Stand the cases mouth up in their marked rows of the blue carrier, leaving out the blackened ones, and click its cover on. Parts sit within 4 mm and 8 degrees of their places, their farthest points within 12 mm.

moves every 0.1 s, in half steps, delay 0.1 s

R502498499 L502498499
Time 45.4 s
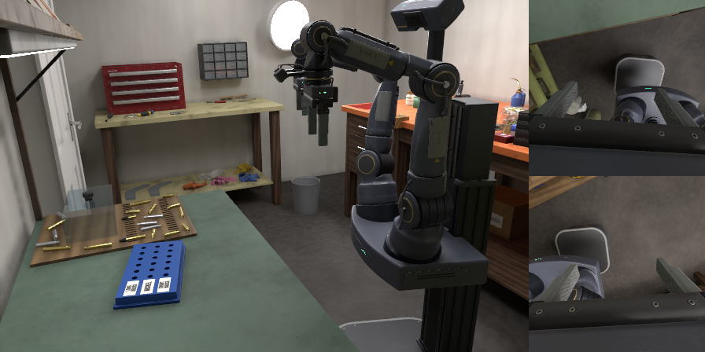C518 R534571645500600500491500600110e608533630 L531561495500600500491500600110e602531508

R502494499 L502494499
R503484501e500486500 L503484501e502486499
R503470501e502468499 L503472501e503468498
R502458499e502456499 L503458501e502456499
R502448499e498456501 L502448499e497456502
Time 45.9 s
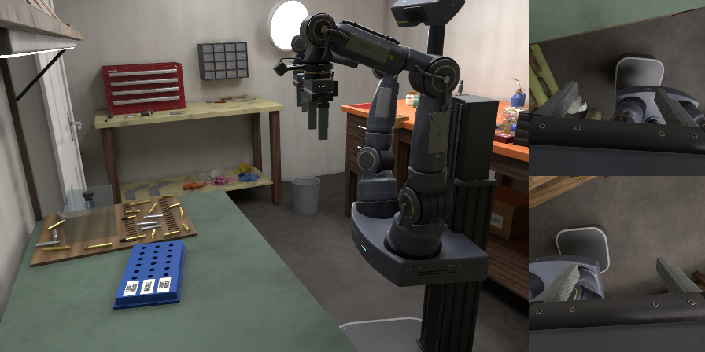C518 R534566645500600500491500600110e608529630 L531557495500600500491500600110e602528508

R503444501e498458504 L502444499e493456504
R503450501e499458503 L502450499e497458502
R502458499e500458500 L503458501e500458500
R502460499e501458497 L503460501e502458499
R502458499e500458500 L502458499e500458500
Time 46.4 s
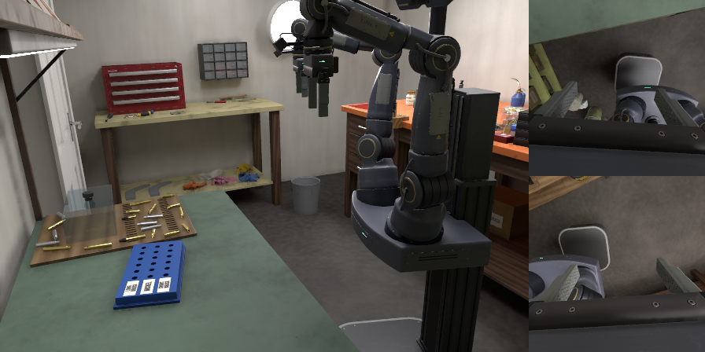C518 R534553645500600500491500600110e607518631 L531544495500600500491500600110e602516508

R502456499e500456500 L502456499e500456500
R503456501e500456500 L503456501e500456500
R503458501e500458500 L503458501e500458500
R503464501e502458499 L502464499e503458498
R502476499e504464495 L502478499e507464496
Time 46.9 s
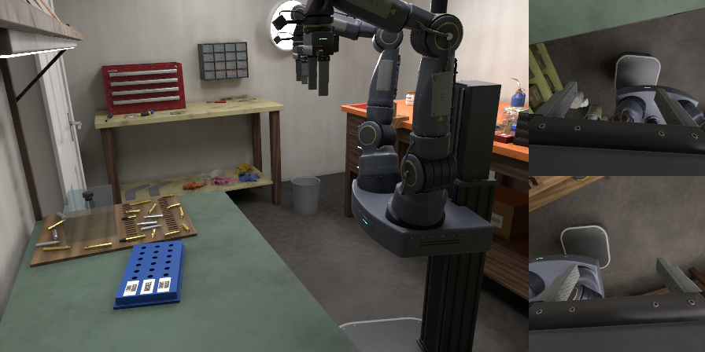C518 R534542645500600500491500600110e607506631 L531533495500600500491500600110e602504508

hold
hold
hold
hold
L503496501
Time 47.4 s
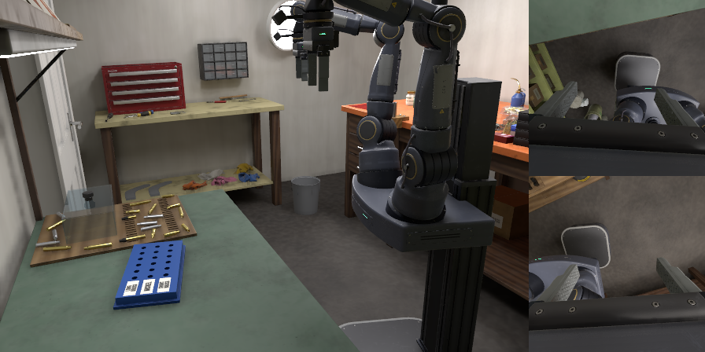C518 R534540645500600500491500600110e608502630 L531531495500600500491500600110e603500508

B501500498
B504500491
B509499478
B514498464
B519497450
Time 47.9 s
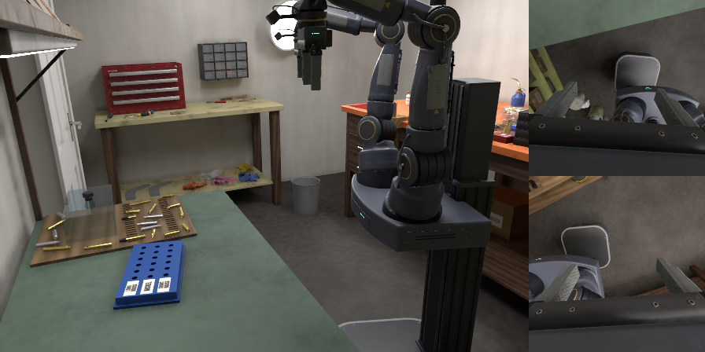C518 R535540649500600500496500600110e608502630 L526531499500600500496500600110e599500508

L498500501 B523496441
B527495432
B529495426
B529495425
B528495427
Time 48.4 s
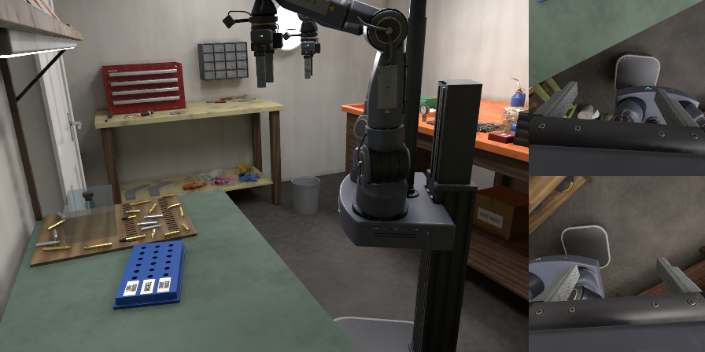C518 R544540668500600500520500598110e610502632 L498531525500600500520500598110e574500516

B527495429
B525496435
B522497443
B518498455
B513498467
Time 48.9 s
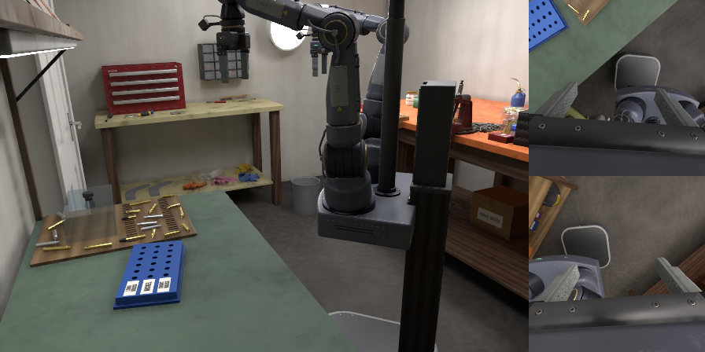C518 R557540684500600500543500590110e613502634 L478531556500600500542500591110e549500530

B507499482
B503500492
B504502488
B508504476
R498500501 B514507461
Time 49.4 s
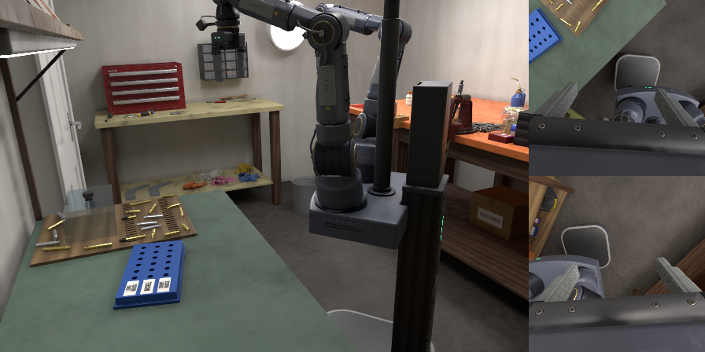C518 R562540687500600500549500587110e614502634 L475531565500600500549500587110e542500535

B519508449
B522509440
B525510432
B526512427
B527512424
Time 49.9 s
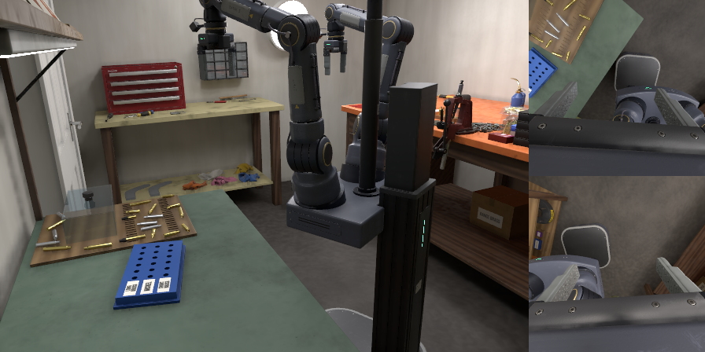C518 R574540692500600500566500575110e614502629 L463531591500600500566500575110e524500546

B527511426
B526511428
B524510434
B520508444
B515507456
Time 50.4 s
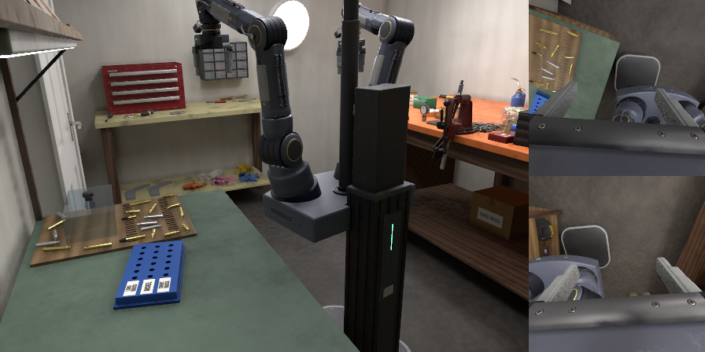C518 R590540694500600500583500555110e612502622 L456531624500600500583500555110e503500566

B511505467
B506503482
hold
hold
hold
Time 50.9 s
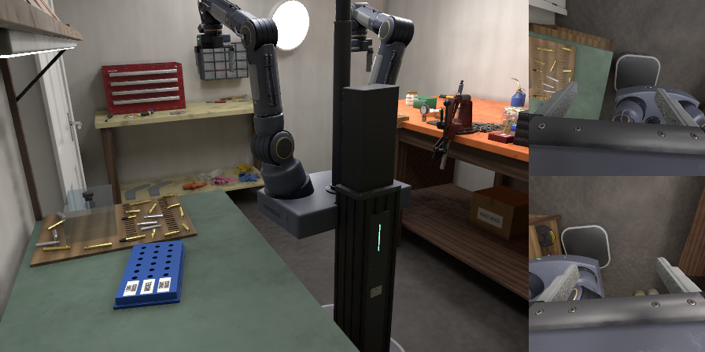C518 R595540693500600500588500548110e611502619 L457531635500600500588500548110e497500574

hold
hold
L491500489500502500500
L480502477497504499460
L461514459495506496460
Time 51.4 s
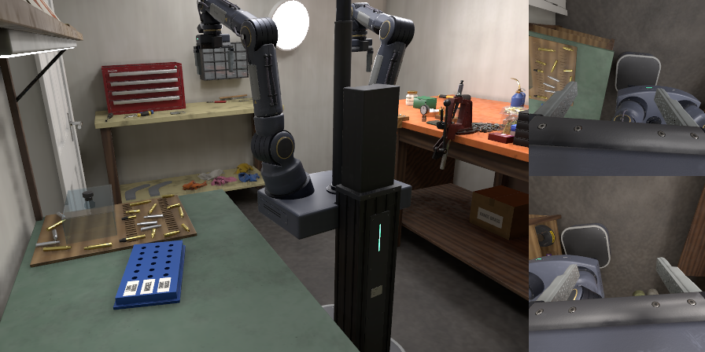C518 R595540693500600500588500548110e611502619 L455531634500600500588500548110e497500574

L444526446492510496460
L428540432491514497500
L421552425488516496460
L417558423488516496470
L418560425488516496500
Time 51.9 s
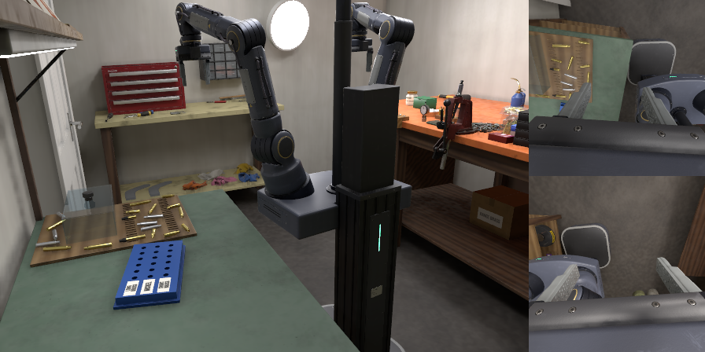C518 R595540693500600500588500548110e611502619 L438541618504600491593500537069e488502568

L420560424488516496500
L421560425488516496500
L419560426487516499500
L419562426487516499500
L419562426487516499500
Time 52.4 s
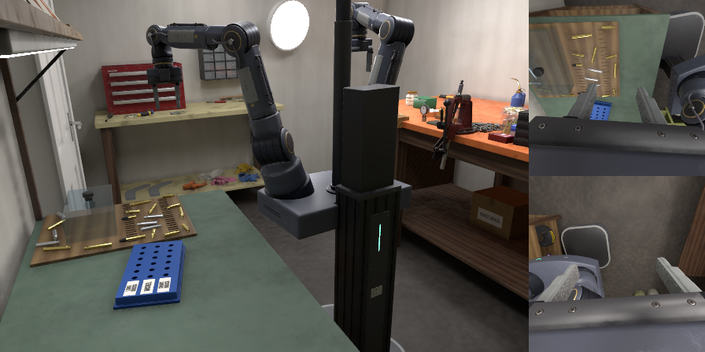C518 R595540693500600500588500548110e611502619 L416558598505598479597500523056e484502574

L421562428487516499500
L418564427487516499500e450526565
L419564429488516501500e442532558
L420562431488516501500
L421564428487516502500
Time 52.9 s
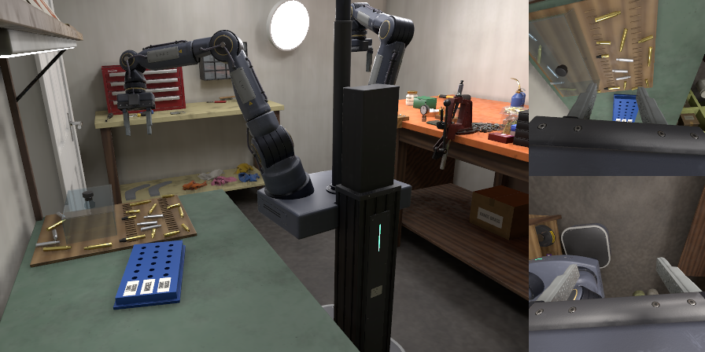C518 R595540693500600500588500548110e611502619 L395575579504594467600499509056e472508590

L421566428487516502500
L419568429488516503500
L420566431488516503500
L422566434488516503500
L428566440489516502500e436564505
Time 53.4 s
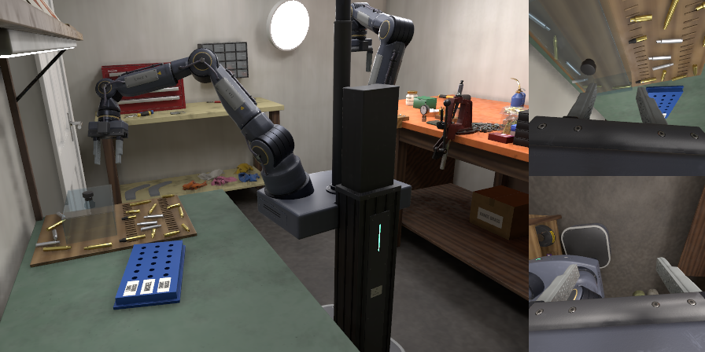C518 R595540693500600500588500548110e611502619 L374593559498590456600499495056e452522595

L441562451491514504500
L459548467492510503500
L476532482
L488516493499502503500
hold
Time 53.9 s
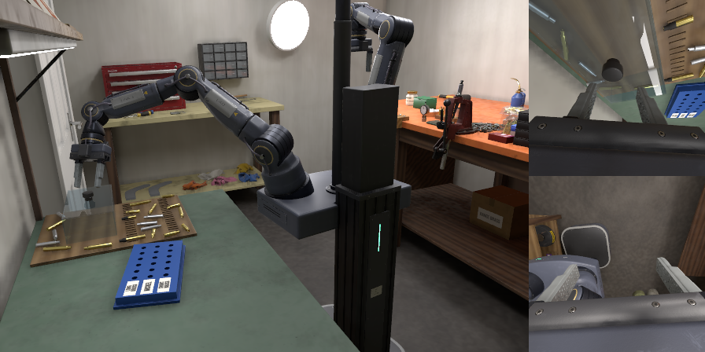C518 R595540693500600500588500548110e611502619 L362606549494587451599499486056e439535595

L501498502
hold
hold
hold
L504496499
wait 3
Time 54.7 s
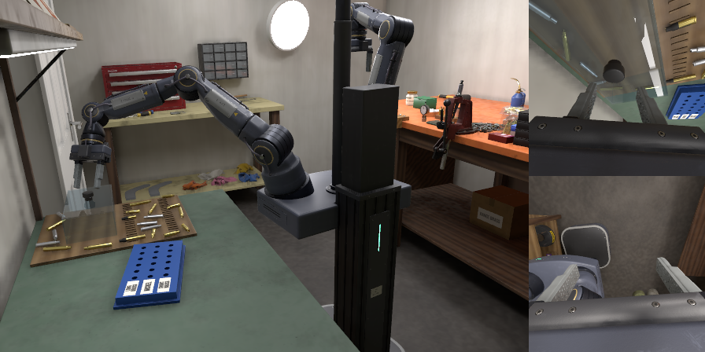C518 R595540693500600500588500548110e611502619 L361606549493587451599500486056e439535595

L499506503
L496516505
L496528505
L497534502
L500532500
L502524499
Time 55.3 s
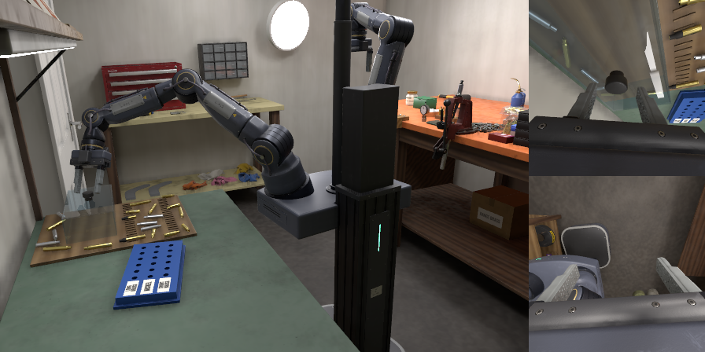C518 R595540693500600500588500548110e611502619 L360612551493587450599500486056e437538596

hold
L503502501
hold
L502498499500500500460
L502498499500500500460
L502498499500500500460
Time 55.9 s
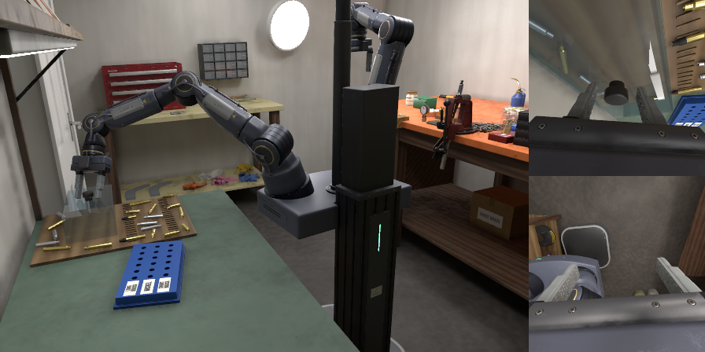C518 R595540693500600500588500548110e611502619 L360615550493587451599500486056e437539596

hold
L502498499500500500460
L502498499500500500463
hold
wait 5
L503486498
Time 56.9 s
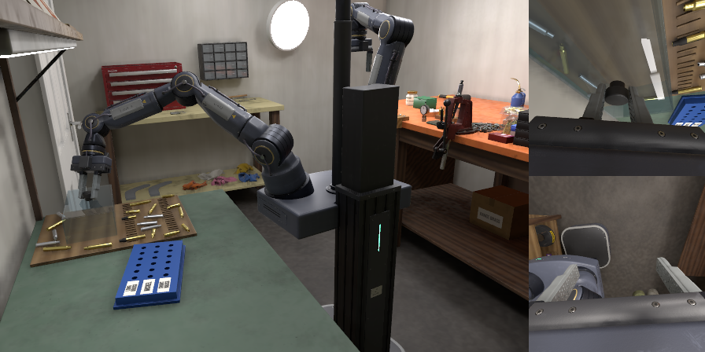C518 R595540693500600500588500548110e611502619 L360615551493587450599500486031e436540596

L504472492500502500500
L508454476
L514444457500502500500
L520446433500504500500
L522458418500506500500
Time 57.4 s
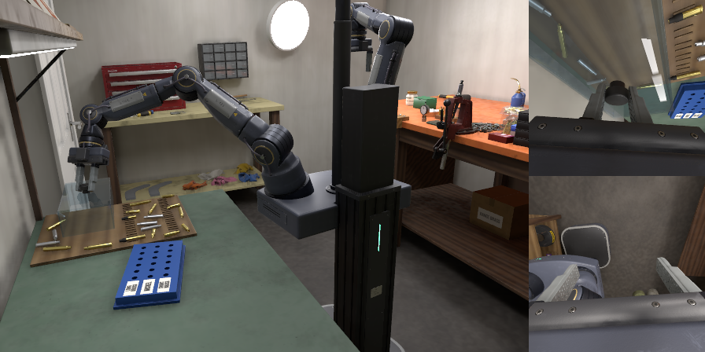C518 R595540693500600500588500548110e611502619 L362606544493587451599499484031e439535593

L526472406500506500500e512476463
L526480403498506501500
L528488402498504501500
L529490399498504501500
L529496399500506500500
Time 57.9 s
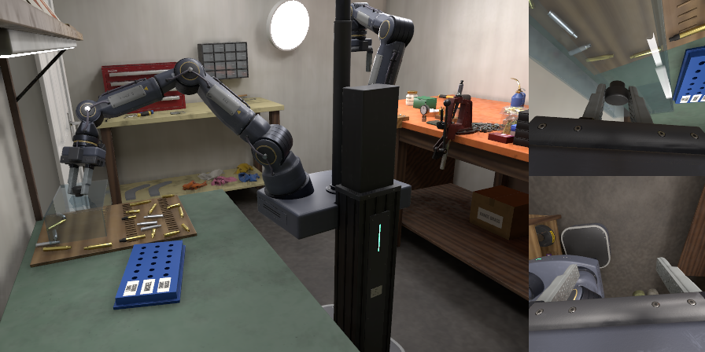C518 R595540693500600500588500548110e611502619 L368601519490586451598500479031e441529582

L528498402500506500500
L528502402500506500500
L529504399500506500500
L527506400500506500500
L528508402498506501500e493518450
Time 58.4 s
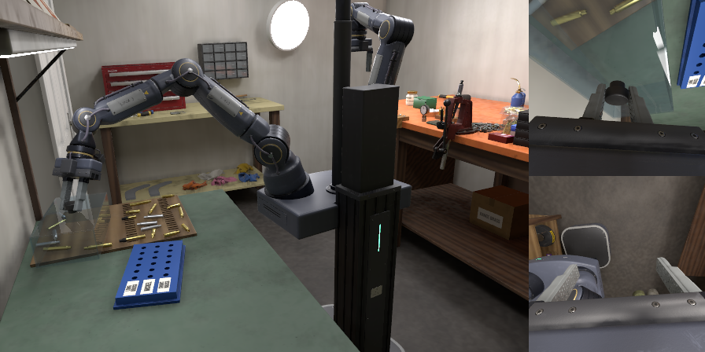C518 R595540693500600500588500548110e611502619 L374602495488587452597499474031e441528568

L528512405499506503500e493520450
L528514405500506500500
L529518403500506500500
L527526407
L523534420498504501500
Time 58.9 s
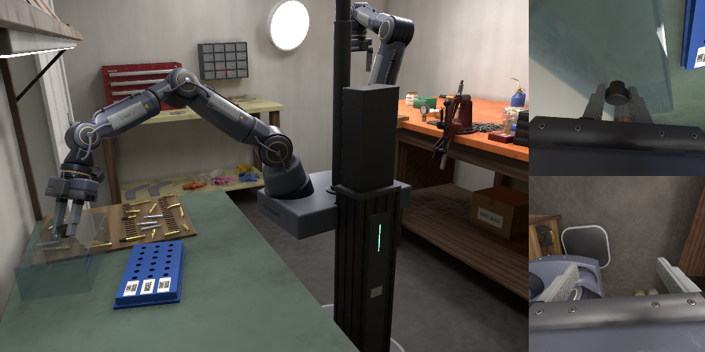C518 R595540693500600500588500548110e611502619 L381607466484587453595500468031e440534553

L518538437498504501500
L513534462
L508524480500502500500
L504514495
L502506499
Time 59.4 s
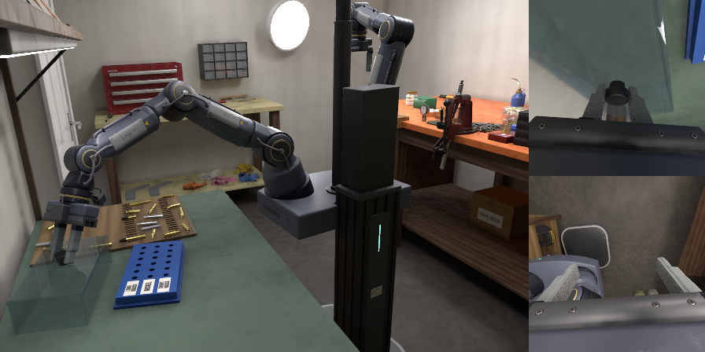C518 R595540692500600500588500548110e611502619 L385616454483587453594500465031e439542542

R503500501 L501504502
L503504501500500500519
L503502501
hold
hold
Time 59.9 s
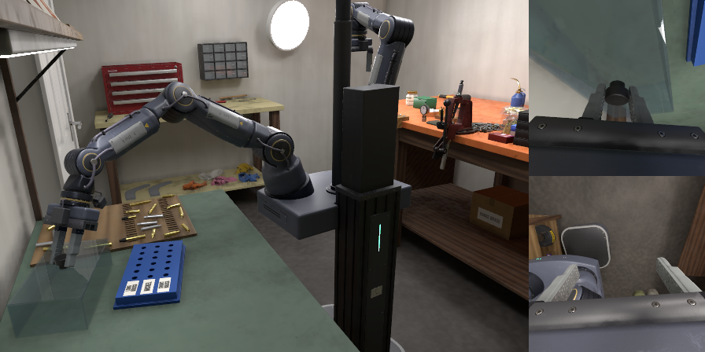C518 R595540692500600500588500548110e611502619 L385618453483587453594500465039e438543541

hold
hold
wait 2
L502482503
L497462507498502501474
L487442523497510502500
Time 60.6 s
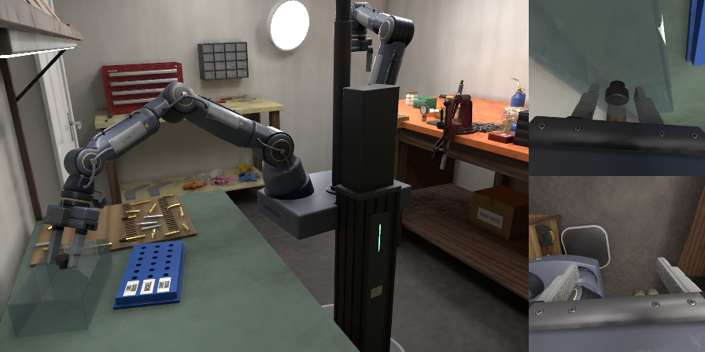C518 R595540692500600500588500548110e611502619 L385617454483587453594500465050e439542541

L476438543493518504500
L456450568489528505500
L444472588487536506500
L432500603487542509500e527456530
L431522606486544512500e528466510
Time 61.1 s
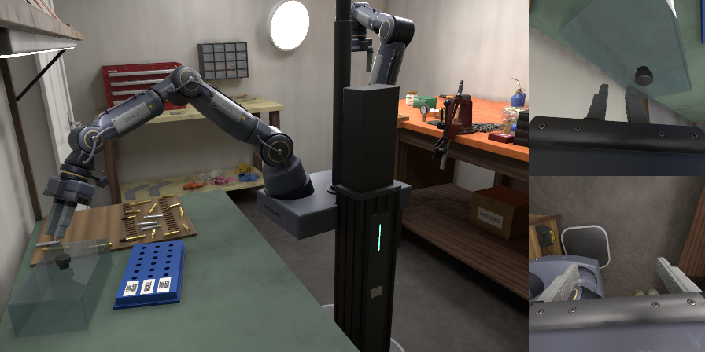C518 R595540692500600500588500548110e611502619 L375605467470582452585500447024e443531550

L431538609486546514500e519482497
L431546609487544513500e507496493
L433550605488544515500e493510490
L435558604491544516500e481522493
L444562596493540514500
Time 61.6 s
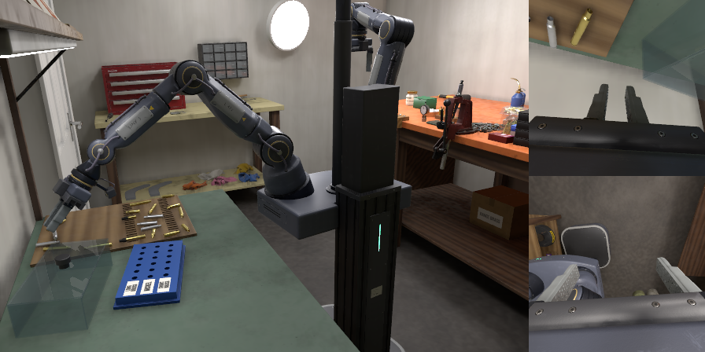C518 R595540693500600500588500548110e611502619 L357614496443571460557500418024e446527550

L452560580494536513500
L469548554497526509500
L484532530497514507500e478524510
L494514513e487512513
Le496504505
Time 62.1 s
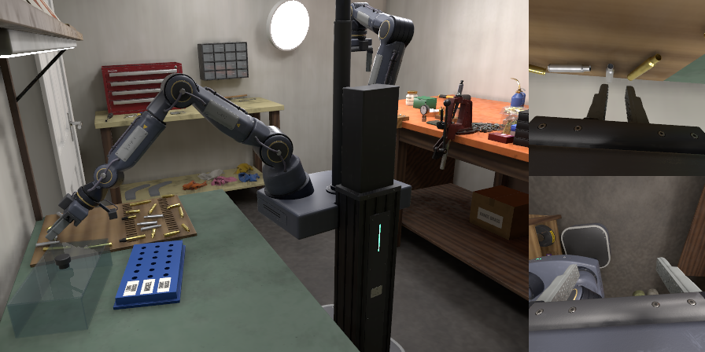C518 R595540692500600500588500548110e611502619 L346629514427563474533500406024e439536551

hold
hold
hold
hold
L500498500500502500500
L496500501
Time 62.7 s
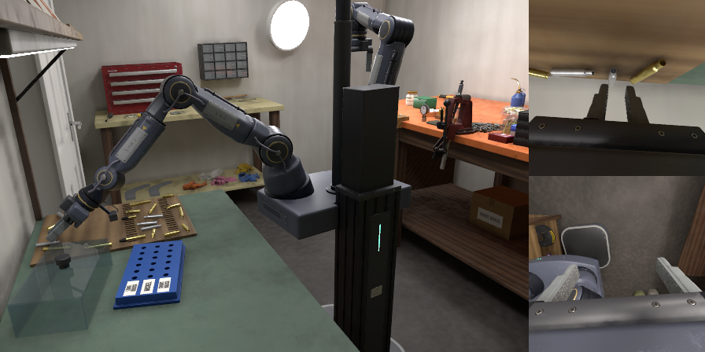C518 R595540693500600500588500548110e611502619 L345629514427563475532500405024e438536552

L496502501
L494502502
L494502502500502500500
L492504503
L493504500501502502500
